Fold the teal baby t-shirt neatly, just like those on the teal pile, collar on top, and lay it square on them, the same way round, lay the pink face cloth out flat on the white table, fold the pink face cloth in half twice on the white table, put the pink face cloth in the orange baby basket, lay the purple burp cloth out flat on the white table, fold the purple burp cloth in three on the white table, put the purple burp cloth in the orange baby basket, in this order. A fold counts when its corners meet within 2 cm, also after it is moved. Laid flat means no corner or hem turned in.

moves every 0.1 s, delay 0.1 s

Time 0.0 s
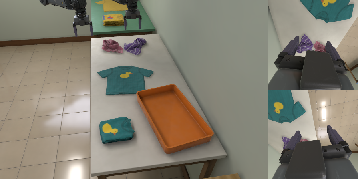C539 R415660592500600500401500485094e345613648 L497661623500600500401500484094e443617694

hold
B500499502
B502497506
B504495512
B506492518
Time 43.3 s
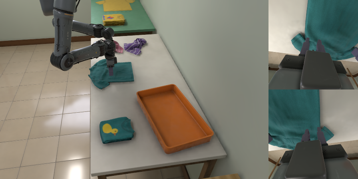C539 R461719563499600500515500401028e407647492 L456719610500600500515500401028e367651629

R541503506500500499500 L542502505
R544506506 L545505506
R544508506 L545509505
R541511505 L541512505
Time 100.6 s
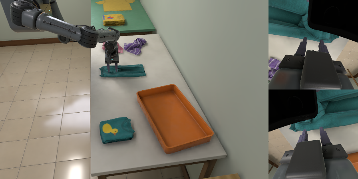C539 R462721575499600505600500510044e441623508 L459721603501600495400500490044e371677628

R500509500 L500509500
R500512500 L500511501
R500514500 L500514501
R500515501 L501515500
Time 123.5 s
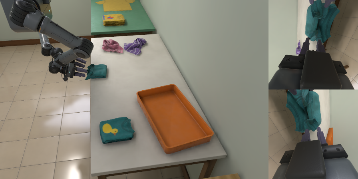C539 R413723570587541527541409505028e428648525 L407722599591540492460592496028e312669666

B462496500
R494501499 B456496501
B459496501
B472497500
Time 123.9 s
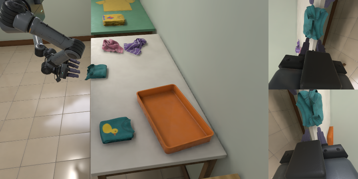C539 R399723567587541527541409505028e414648522 L392723595591540492460591496028e298669663

B489499500
hold
hold
hold
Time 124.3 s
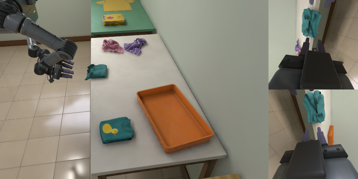C539 R392723566587541527541409505028e407648520 L385722594592539492460592496028e290669661

hold
hold
hold
hold
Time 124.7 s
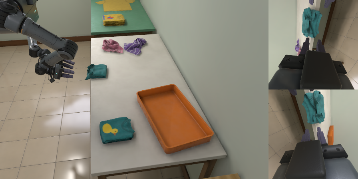C539 R392723566587541527541409505028e407648520 L386722594591540492460592496028e291669661

hold
R502498500500500502492 L502498500500500502492
R504495501500500503500 L505495501500500503500
R506494501499500504500 L508494502500500504500
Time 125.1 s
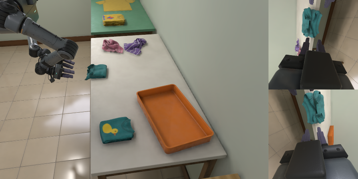C539 R392722566587542527542410505028e408647520 L386722594591541492459591496028e291669662

R505494502499500505500 L508495502499499505500
R507494501499500505500 L508495502499499505492
R507494501499500505492 L509493502500500506500
R508492502499500506500 L510492502500500507495
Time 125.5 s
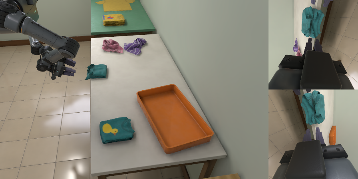C539 R395720566584548526549413506020e411643516 L389720595588547492453588494012e292669662

R509491503500500507495 L511492502499499507500
R511491502499500508500 L513492502499499508497
R512492502499500509497 L514492503500499509500
R514492502499500509500 L516491503499499510500
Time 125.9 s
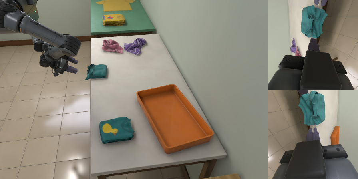C539 R399716567578557525558419507005e415637510 L394716596582556493443582493000e294670662

R515492503498500510500 L518492503499499511500
R516493504498500512500 L519494504499499512500
R518495504498500513500 L520495503499499514500
R520495505498500514500e483513456 L522495503499499515500
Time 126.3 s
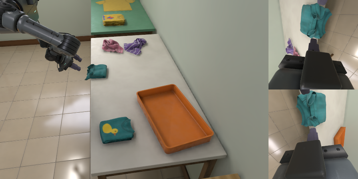C539 R405713569568570524570429509000e416631498 L402713598572569493430571491000e300674657

R523495505498499515500e477521466 L523495504499499515500
R525495504497499516500e486515486 L523497505499498516500
R527495505497500516500 L524497504499499517500
R526497505497501517500 L524497503499499518500
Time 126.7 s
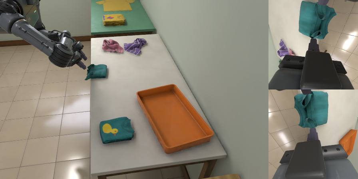C539 R415711571550584521584448512000e409637485 L412711599554584493416553489000e315680649

R523499504496500517500 L522499503499498518500e563494512
R520501504496500515500 L519502505500498516500e535496497
R516504504497500512500e510489513 L514505503500499514500e522499486
R514508503497500511500e510487513 L514508502500499512500e519500482
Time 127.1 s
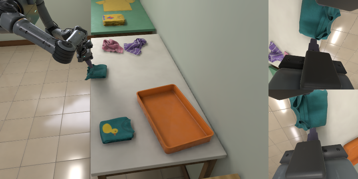C539 R426710573528595516594470514000e413633489 L422710601531595493406530486000e340679650

R515509503497499510500e508490514 L515510502500499510500e517499481
R513510503498499509500e505496513 L512511502499499509500e515498483
R508512502498500509500 L507512501499499509500e513498485
R504511501498500508500 L503511500500500508500e509498488
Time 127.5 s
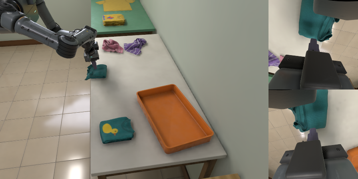C539 R432714574512599512598486515000e416629495 L428714601515599492402514485000e348678642

R502510500498500506500 L502510501500500506500
R501510500499500503500 L501510501500500504500
R500510500500500502500 L499510500500500502500
R500509499500500502500 L499509500500500501500
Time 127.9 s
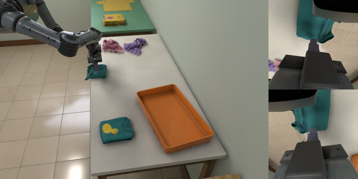C539 R433719574503600509599496516000e416631499 L429719602505600492401504485000e351678637

R500508500 L500508500500500501500
R500508501499500501500 L501507500500500501500
R499507500 L500507500500500501500
R500506500500500501500 L500506500500500501500
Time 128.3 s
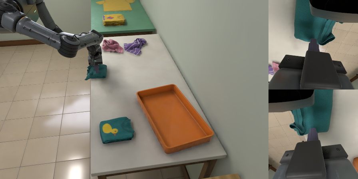C539 R433723574500600509599498516000e416632500 L429723601503600492401502485000e350678634

R500506499 L500506500500500501500
R500505500500500501500 L500505500
R500505500 L500505500500500501500
hold
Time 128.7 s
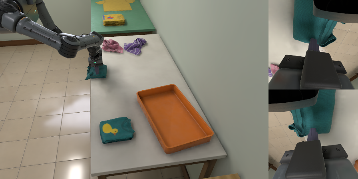C539 R433726574499600509599500516000e415634501 L429726602502600492401500485000e349678631

R500501500 L500501500
hold
hold
R498500500 L498500500
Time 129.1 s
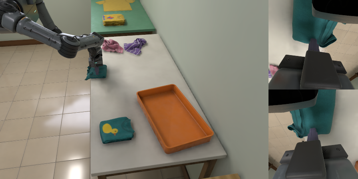C539 R433726574499600509599500516000e415634501 L429726602501600492401500485000e349678631

R495500499 L495500499
R492500499 L492500499
R490500499 L490500499
R488499499 L488499499
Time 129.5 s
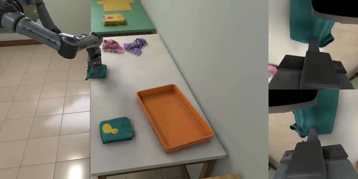C539 R430726574499600509599500516000e415634500 L426726601501600492401500485000e347679633

R487499498 L487499499
R488500499 L488500499
R489500499 L489500498
R492500499 L492500499
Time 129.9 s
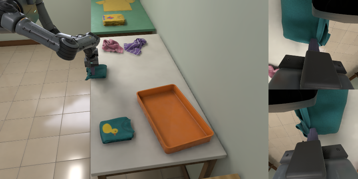C539 R425726573499600509599500516000e414635499 L421726601501600492401500485000e344679636

R495500499 L495500500
R497500499
L499500500
hold
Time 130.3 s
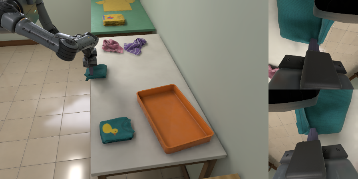C539 R423726573499600509599500516000e414636498 L419726601501600492401500485000e343680637

hold
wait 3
R499500500 L499500499
R497500500 L497500499
R495500499 L495500499
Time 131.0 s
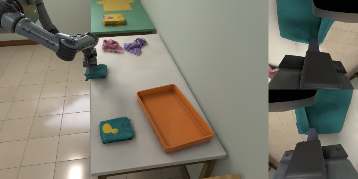C539 R423726573499600509599500516000e414636498 L419726600501600492401500485000e342680637

R493500499 L493500499e499501505
R492500499 L492500499
R491501499 L491500500
R489501499 L489501499
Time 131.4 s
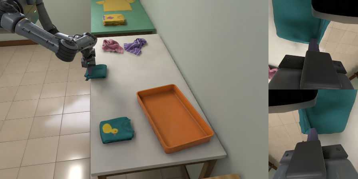C539 R420726572499600509599500516000e413636497 L416726600501600492401500485000e341680639

R486501499 L487502498
R485501498 L485502498
R484502498500500499500 L484502498500500499500
R483503498500500498500 L483503498500500498500
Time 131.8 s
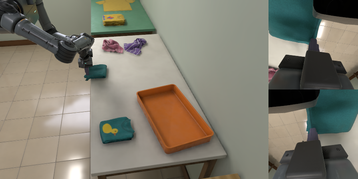C539 R415726572499600509599500516000e412638495 L410727599501600492401500485000e337680642

R483504497500500498500 L482504498500500498500
R484503498501500497500 L483503497500500497500
R484502498501500496500 L485501498500500496500
R484501498501501495500 L486501498500500495500
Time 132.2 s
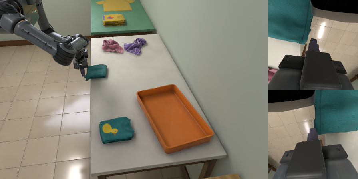C539 R407728571503600509599496516000e410640493 L403728598505600492401504485000e330681645

R486500498502501494500e497502495 L487500499501501494500
R489500498502500494500 L488500499501501494500
R491500499501500495500 L491500499500501495500
R491500499501501496500 L493500498500501496500
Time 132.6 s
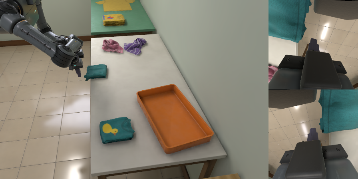C539 R401728570512599512598486515000e408642491 L396728598514599492402513486000e321680648

R493500499501501497500 L494500499500500497500
R496500500 L497500500500500498500
hold
hold
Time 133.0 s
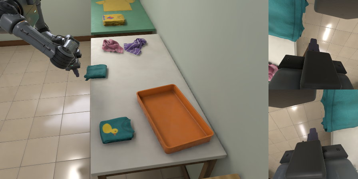C539 R398728570516598512598483513000e407643491 L394728597518598492402517486000e319680649

L500500500
R500500500500500500540 L499500500500500500540
R499500500501499498540 L498500500500500498540
R498501500501499496540 L497501499500500496540
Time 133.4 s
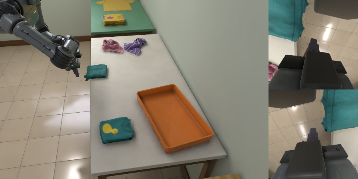C539 R398728570516598512598483513000e407643491 L394728597518598492402517486000e318680649

R496501498501500495540 L496501498500500495540e484499489
R495501499501500495540 L496501499501500494540
R496502499501500494540 L497502499501500494540
R497502501502499493540 L496502500501500493540
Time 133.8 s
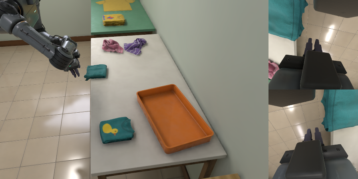C539 R397728569522596514596476514022e406644490 L393728597525596493404524486019e312679646

R496502500502499492540 L495502500501500492540e466493487
R495502499502500491540 L495502498501500491540e465491488
R495502500502500490529 L495502498501500490532
R495502501502499490500 L496502499501500489500
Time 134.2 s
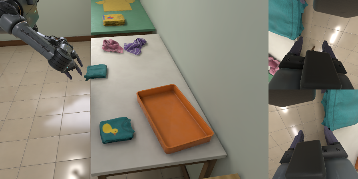C539 R395729569534593517592464514080e405646488 L391729597536593494407535487077e298677640

R496502502503499488500 L497502500501500487500
R497503500503499487500 L497503500501500486500
R499503499503499486500 L498503500501500486500
R501503500503499485500 L500503500501500485500
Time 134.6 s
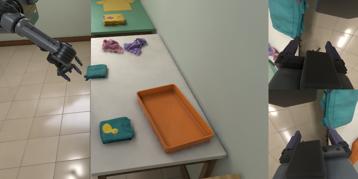C539 R393731570549584521584448513094e412639497 L389730596553585496416552488094e289672644

R503505499503499484500 L502504501501500483500
R504506499503500484500e493510545 L503505500502501483500
R506506500503500483500e484524529 L505506500502501483500
R506506502503499483500e479531517 L507506501502501482500
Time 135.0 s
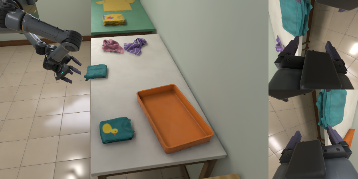C539 R394732569568569525569428511094e415636521 L390732596572569497431572490094e286670649

R507506501503499483500e477533509 L507506501502501482500
R507505501503499483500e477531504 L508504502502501482500
R508503501503499483500e478527501 L509502501502501483500
R509500502503500485500e482521500 L510500501502501485500
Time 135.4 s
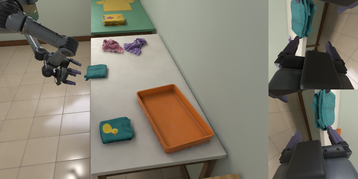C539 R398735570583547530547412508094e405648527 L393735597588547498453588493094e288671650

R513500502502500491500e492509502 L514499502501501491500
R517500502e501498504 L518500503
R522499503e505493505 L522500503
R523500503e505493506 L522500503500500500500
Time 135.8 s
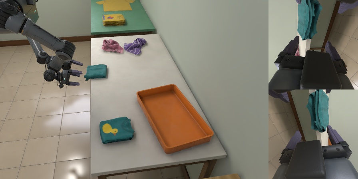C539 R404735571589533532534406505094e402652529 L400735598594534497466594495094e294674649

R520500503e504495506 L519500504
R516500503e502496506 L516500503
R512500502e501497505 L513499502
R510500501e500498504 L510499502
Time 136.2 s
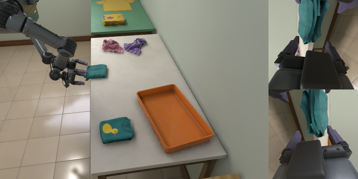C539 R412735573589534532534406505094e403650531 L408735599594534497466594495094e297675649

R509499501e500499503 L508500501
R507499502e500499503 L507500501
R506500501e500500503 L506500501
R506500501e499500502 L506499501
